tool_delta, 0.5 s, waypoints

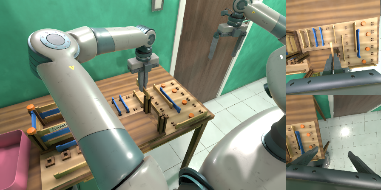R 438 449 806, 0 100 0, 98 0 19, 128. L 4 517 606, -1 100 1, 89 0 46, 6. Camera 713, 1 68 73, 100 -1 0

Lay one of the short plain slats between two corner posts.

R501500500500501501500 L413519507499499500494
